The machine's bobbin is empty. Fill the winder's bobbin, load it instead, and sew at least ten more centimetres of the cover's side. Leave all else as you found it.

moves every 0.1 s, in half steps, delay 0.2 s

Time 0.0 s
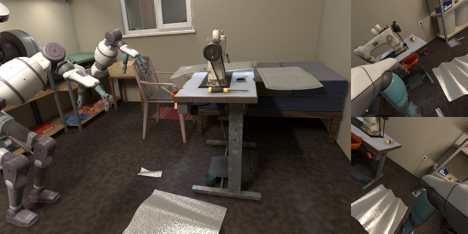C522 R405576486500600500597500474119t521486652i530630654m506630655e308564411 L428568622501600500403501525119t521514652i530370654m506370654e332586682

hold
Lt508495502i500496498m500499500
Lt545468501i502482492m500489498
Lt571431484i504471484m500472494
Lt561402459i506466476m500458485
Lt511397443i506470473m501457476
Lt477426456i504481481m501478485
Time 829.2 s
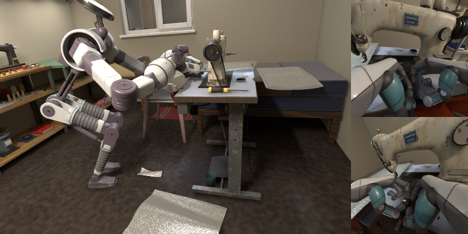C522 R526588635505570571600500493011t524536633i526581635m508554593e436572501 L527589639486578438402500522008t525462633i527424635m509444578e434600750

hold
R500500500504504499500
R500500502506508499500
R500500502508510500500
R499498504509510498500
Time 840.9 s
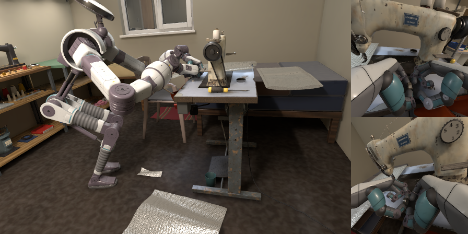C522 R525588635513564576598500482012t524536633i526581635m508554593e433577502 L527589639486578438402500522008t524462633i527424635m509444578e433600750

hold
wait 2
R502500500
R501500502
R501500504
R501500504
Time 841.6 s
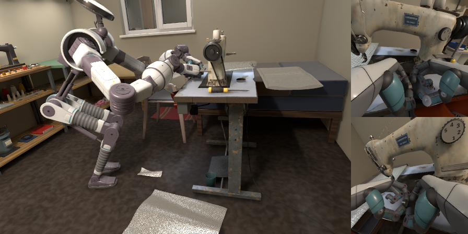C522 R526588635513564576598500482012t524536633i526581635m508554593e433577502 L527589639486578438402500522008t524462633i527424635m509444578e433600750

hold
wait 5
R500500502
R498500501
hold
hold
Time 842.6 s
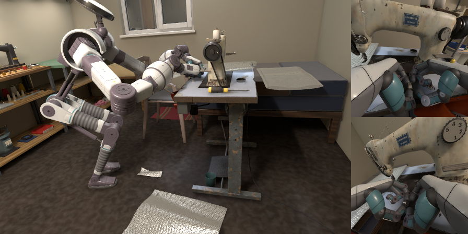C522 R526588636513564576598500482012t524536633i526581635m508554593e434578502 L527589639486578438402500522008t524462633i527424635m509444578e433600750

hold
hold
R498500501
hold
hold
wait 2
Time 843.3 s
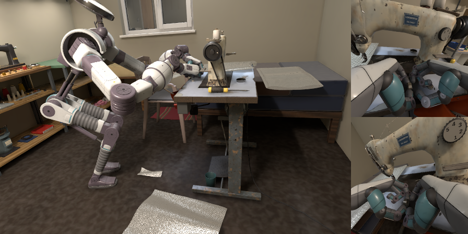C522 R525588636513564576598500482012t524536633i526581635m508554593e434578502 L527589639486578438402500522008t524462633i527424635m509444578e433600750

R498500500
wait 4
R498500501
hold
hold
Ri500499500
hold
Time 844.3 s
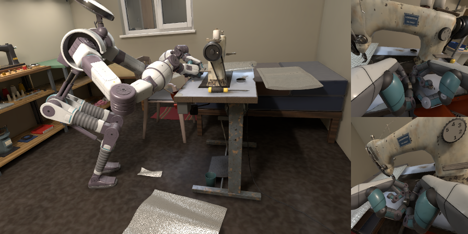C522 R525588636513564576598500482012t524536633i526582636m508554593e433578502 L527589639486578438402500522008t524462633i527424635m509444578e433600750

Ri500498499
hold
R498500501
hold
hold
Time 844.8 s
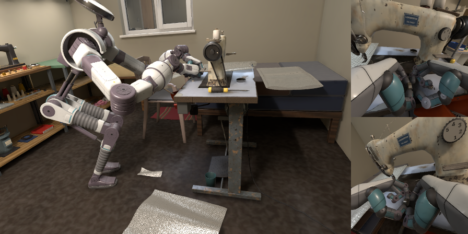C522 R525588636513564576598500482012t524536633i526582635m508554593e433578502 L527589639486578438402500522008t524462633i527424635m509444578e433600750

Ri500497499
hold
hold
hold
R496500501i500496499
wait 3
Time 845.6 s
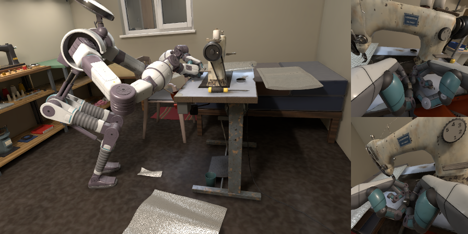C522 R525588636513564576598500482012t524536633i526582636m508554593e433578502 L526589639486578438402500522008t524462633i527424635m509444578e433600750

hold
R496502501i500495499
hold
hold
R498500501i501494498
Ri501494497
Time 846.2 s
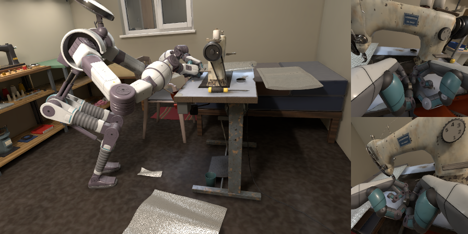C522 R524588636513564576598500482012t524536633i526582636m508554593e433578502 L526589639486578438403500522008t524462633i527425635m509444578e433600750

hold
hold
R495500503
hold
Lt502490496i501506498
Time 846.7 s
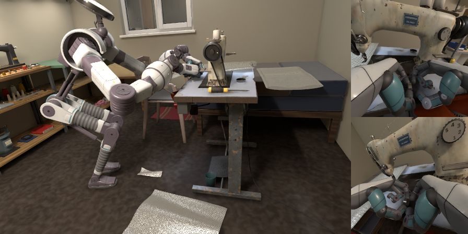C522 R524588636513564576598500482012t524536633i526581636m508554593e433578502 L526589639486578438403500522008t524463633i527425635m509444578e433600750

Ri501494497
hold
hold
R495502503
hold
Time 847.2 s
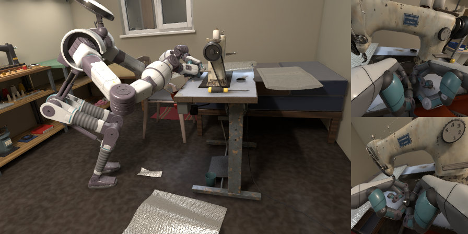C522 R524587636513564576598501482012t524536633i526581635m508554593e433578502 L526589639486578438403500522008t523463633i527425635m509444578e433600750

hold
hold
hold
R494502501
Ri501493497
hold
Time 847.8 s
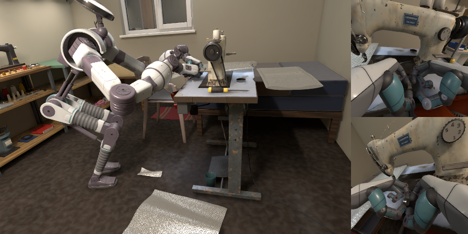C522 R524588636513564576598501482012t524536633i526582635m508554593e433578502 L526589639486578438403500522008t523463633i527425635m509444578e433600750

hold
hold
R496500501
Ri501493498
hold
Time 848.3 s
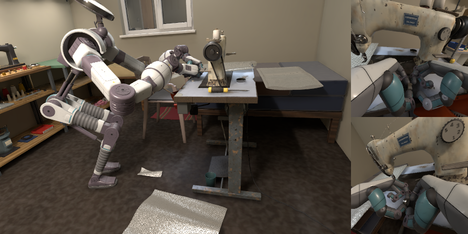C522 R524588636513564576598501482012t524536633i526581635m508554593e433578502 L526589639486578438403500522008t523463633i527425635m509444578e433600750

Lt504491497
Li500502499
Ri500497500
Ri500498501
R497504505
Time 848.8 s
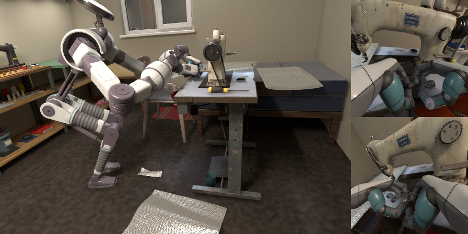C522 R524587635514564576598500482010t524536633i526578633m508554593e432578501 L527589640486577438402500522003t523460632i527428634m509444578e433600750

Ri500499501
hold
Ri500500501 Lt504493498
hold
Ri499500501
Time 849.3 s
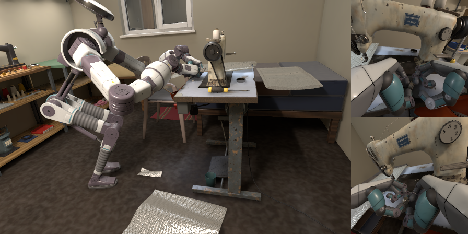C522 R524587635514564576598500482010t524536633i526579634m508554593e432578501 L527589640486577438402500522003t523459631i527428634m509444578e433600750

Lt504494498
R497502505i499500502
Lt504494498
hold
hold
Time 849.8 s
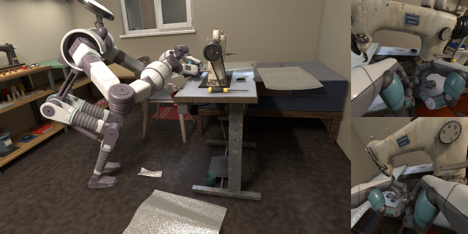C522 R524587635514564576598500482011t524536633i526580636m508554593e432577501 L527589640486577438402500522002t524459631i527427634m509444578e433600750

R499506506 L499500494
R499508506i500500501 L499502494
R498508508 L499504494
R498508508 L499504494
R498508508 L499504494
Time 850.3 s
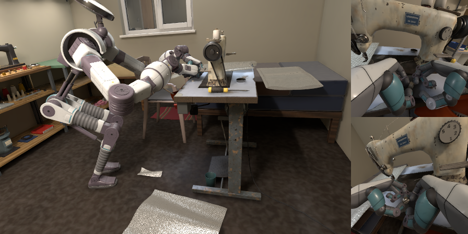C522 R524588635514564576598500482012t524536633i526581636m508554593e432578501 L527590640486577438402500522002t524458631i527427634m509444578e433600750

R498508508i500499500 L499504494
R498508508 L499504494
R498508508 L499504494
hold
R499504506
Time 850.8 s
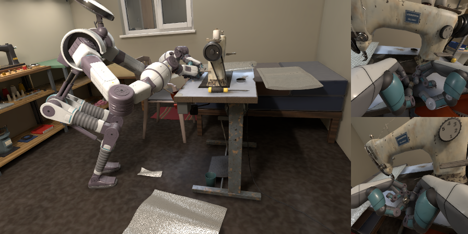C522 R524589635514564576598500482012t524536633i526581635m508554593e431578501 L527591640486577438402500522002t524458631i527427634m509444578e432601750

hold
hold
R498504508
R498506508 L499500494
Re504498501
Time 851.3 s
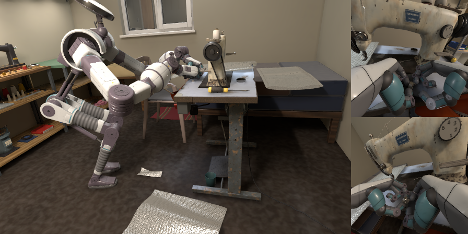C522 R524589635514564576598500482012t524536633i526581635m508554593e431578501 L527591640486577438402500522002t525458631i527427634m509444578e432601750

L499500494
hold
hold
R497502505 Lt503497499i500503498
Lt503498500i500502499
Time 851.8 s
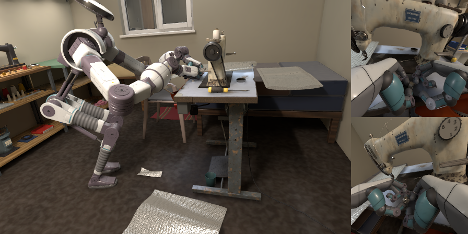C522 R524590635514564576598500482012t524536633i526581635m508554593e431578501 L527592640486577438402500522002t525458631i527427634m509444578e432601750

R499502504 Lt502499500i500501499
Ri500498501 L499500496i500500499
Lt501499500
hold
Lt502498500i500501500
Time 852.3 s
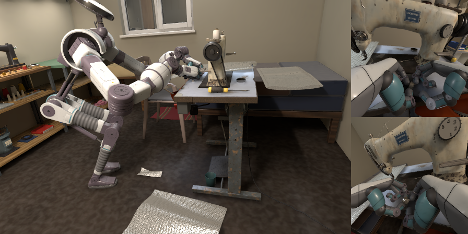C522 R524590635514564576598500482012t524536633i526581636m508554593e431578501 L527592639486577438402500522004t525460632i527427634m509444578e432601750

Lt502497500i500502500
hold
R499500504i500499500 Lt502494499i501504499
R500500502 Lt502495499
Ri500499499 Li500503499
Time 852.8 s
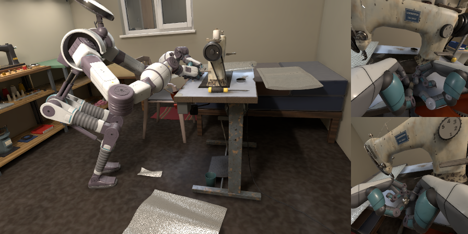C522 R524590634514564576598500482012t524536633i526581636m508554593e431578501 L527592639486577438402500522003t525460632i527427634m509444578e432601750

R500500500 Lt501497499
Lt501497500i500502499
Ri500498500 Lt501498500m500501501
Li500501499m500501502
Lt501499500i500501500m500501503
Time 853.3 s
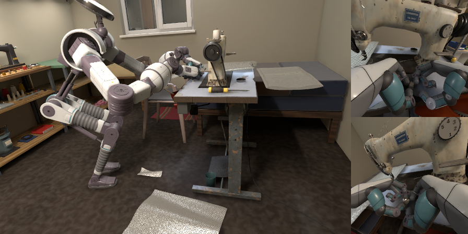C522 R524590634513564576598500482012t524536633i526581635m508554593e431578500 L527592639486577438402500522003t525459633i527427635m509444579e432601750

Lm500500503
Lt500499500m500500503
R500500500 Li500500499m500500503
Lt500499500i500499500m500501503
Ri500499499 Lm500501503
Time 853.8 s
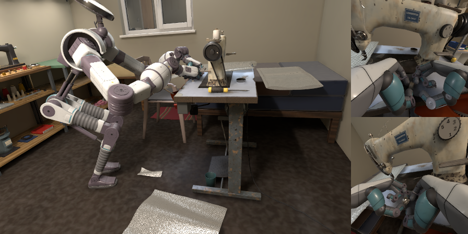C522 R524590634513564576598500482011t524536633i526580635m508554593e431577500 L527592639486577438402500522003t524460633i527427635m509445583e432601750

R502500499
L500500498i500501500
Lt500498500i500502500
hold
hold
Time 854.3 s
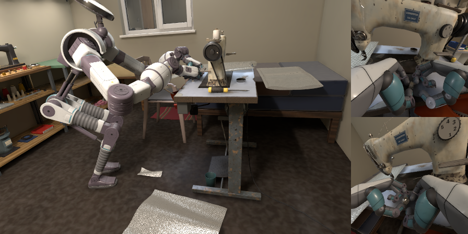C522 R524590634513564576598500482011t524536633i526580635m508554593e431577500 L527591639486578438402500522002t524459633i527427635m509446586e432601750

Ri500500501
Lt500499500m500500501
Li500501499m500500502
Ri500501500 Lm500500503
hold
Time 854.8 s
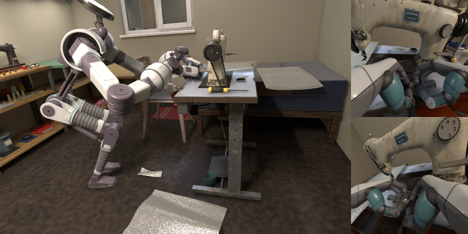C522 R524590634513564576598500482011t524536633i526580635m508554593e431577500 L527591639486578438402500522002t524459633i527427635m509446587e432601750

Lt501500500m500500502
Li500501500
Lm500500502
R500500500 Lt499500500
hold
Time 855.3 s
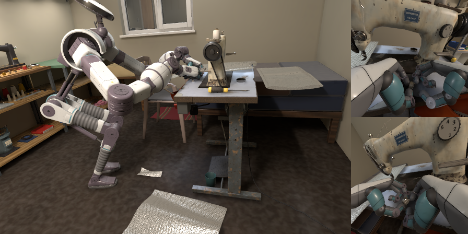C522 R524590634513564576598500482011t524536633i526581635m508554593e431577500 L527591639486578438402500522002t525459633i527427636m509446590e432601750

hold
Ri499500501
hold
R500500498
hold
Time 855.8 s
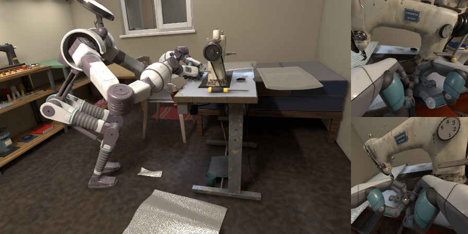C522 R524590634513564576598500482011t524536633i526581636m508554593e431577500 L527591639486578438402500522002t524459633i527427636m509446591e432601749

hold
Ri500500499
hold
hold
hold
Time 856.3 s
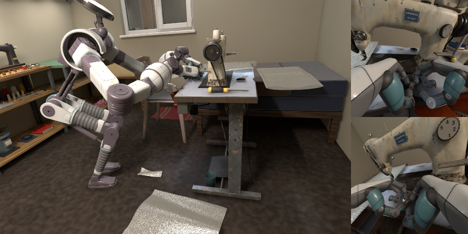C522 R524590633513564576598500482012t524536633i526581635m508554593e431577500 L527591639486578438402500522002t524459633i527427636m509446591e432601749

R500500498
R501498494
R502498492 Lt500499500i500499499
R502498492 Li500501500
R501500494 Li500499500
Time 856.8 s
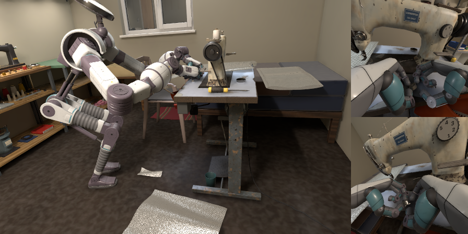C522 R524590632513564576598500482012t524536633i526581635m508554593e430577499 L527591639486578438402500522002t524459633i527427635m509446591e432601749

hold
hold
Lt500499500i500499500m500500502
hold
R499496498
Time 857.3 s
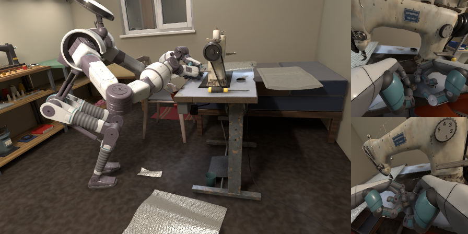C522 R524590632513564576598500482012t524536633i526581635m508554593e430576499 L527591639486578438402500522002t524458633i527426635m509446592e432601749

R498490493
R498490493
hold
hold
R500500498 L500500502
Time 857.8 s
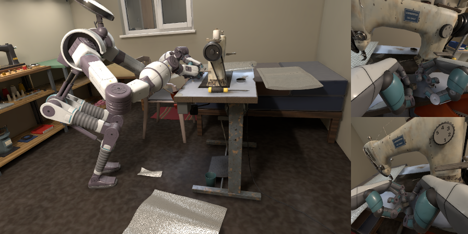C522 R524588631513564576598500482012t524536633i526581635m508554593e430575498 L527591639486578438402500522001t524458633i527426635m509446593e432601749

R499498498
R499496498 L501500504t500500501
R499496498 L501500504
R501496496 L501500504
L499500504
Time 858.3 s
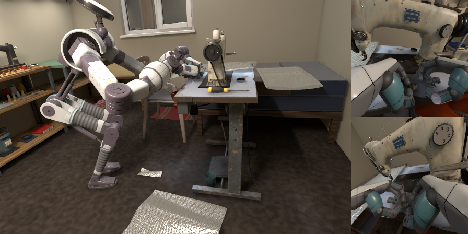C522 R524588630513564576598500482012t524536633i526581635m508554593e429575498 L527591640486578438402500522001t524458634i527426635m509446593e432601750

R501498496 L499498504
R499498498 L499498504
Lt500500499
hold
hold
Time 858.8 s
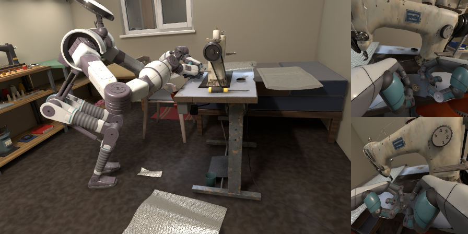C522 R523587630513564576598500482012t524536633i526581635m508554593e429574497 L527591640486578438402500522001t524458634i527426635m509446593e432601750

L501500502
L501498506
L500496508
L500496508
L501498506
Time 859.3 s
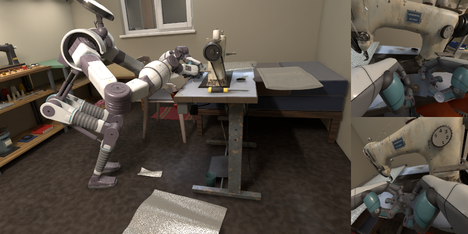C522 R523587630513564576598500482012t524536633i526581635m508554593e429574497 L527591641486578438402500522001t524458633i527426635m509446593e432600751

L501498506
hold
hold
hold
L500496500t500502500i500498500
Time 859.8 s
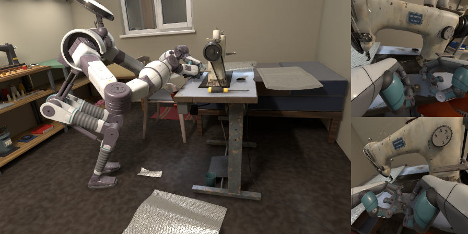C522 R523587630513564576598500482012t524536633i526581635m508554593e429574497 L527590643486578438402500522001t524458633i527426635m509446593e432600752

L500490500t500506500i499495500
L500486500t500509501i499492500
L500486500t500508501i499492500
L500488500t500505500
L500488500
L500488500
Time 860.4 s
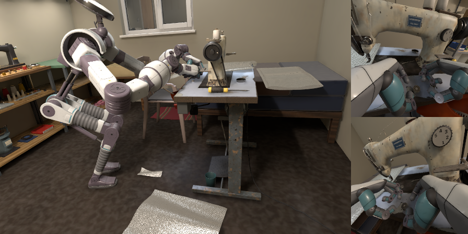C522 R523587630513564576598500482012t524536633i526581635m508554593e429574497 L527587643486578438402500522015t524467634i526416635m509446593e433599752

L500488500
hold
hold
L500500500
hold
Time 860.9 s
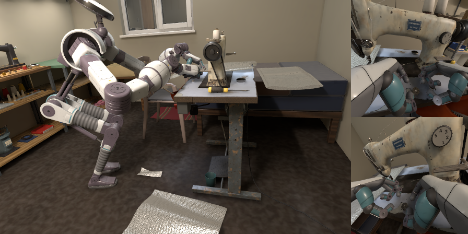C522 R523587630513564576598500482013t524534633i526582635m508554593e429574497 L527585643486578438402500522016t524468633i526416635m509446593e433598752

hold
Rt500498500i500501500
hold
Rt500499500i500501500
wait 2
R490486489491500502500
R480470479483502504500
R467450467472502504500
R460440460466502506500
R459430447462500505500
R464426436463500508500e508422477
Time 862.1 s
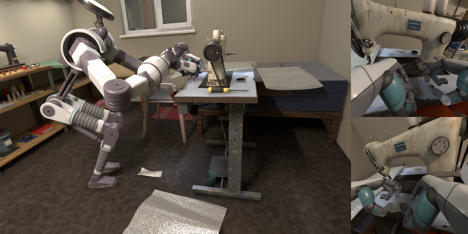C522 R518579623513576564598500481013t524534633i526582635m508554593e431566494 L527585643486578438402500522016t524468633i526416635m509446593e433598752

R471426425468500507500
R475428416470500507500
R476436410474498506500
R480444405480498506500
R481456399486500505500
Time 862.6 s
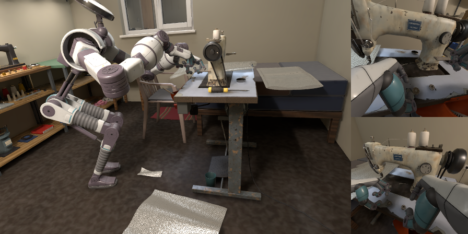C522 R510562603509591541598499480013t524534633i526582635m508554593e428549487 L527585643486578438402500522016t524468633i526416635m509446593e433598752

R481466397491500502500
R485478410493500502500e419454454
R490484432496500501500
R495490462
hold
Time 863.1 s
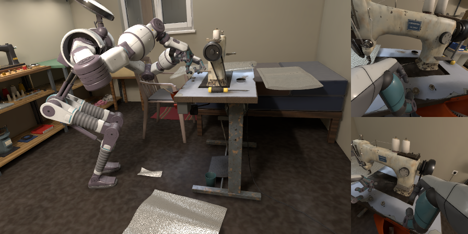C522 R505554580507594534598500481013t524534633i526582635m508554593e410537477 L527585642486578438402500522016t524468633i526416635m509446593e433598752

hold
hold
L501500496505506497500
L499500494510512492500
L498500489517520490500
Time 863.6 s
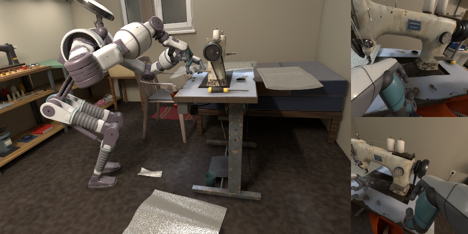C522 R505554578507594534598500481013t524534633i526582635m508554593e408536476 L527585643486578439403500522016t524468633i526416635m509446593e434598752

L499500487522524487500
L499500485524528485500
L497500485524528485500
L497500487522528485500
L497502487522528485500
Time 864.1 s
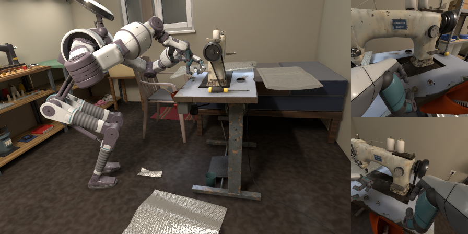C522 R505554578507594534598500481013t524534633i526582635m508554593e408536476 L526586640485588456409505541016t524468633i526416635m509446593e440591750

L497502487524528485500
L497502485524526485500
L497502485523526483500
L497502487522526485500
L495502488519524488500
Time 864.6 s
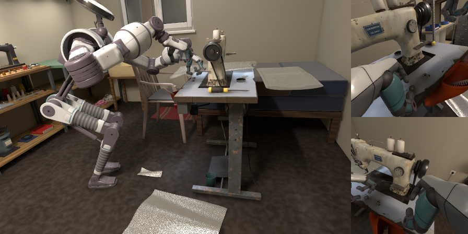C522 R505554578507594534598500481013t524534633i526582635m508554593e408536476 L526587638489597478422506563016t524468633i526416635m509446593e447584747

L496500491514518491500
L497502495507510496500
hold
L500500500500500500500
hold
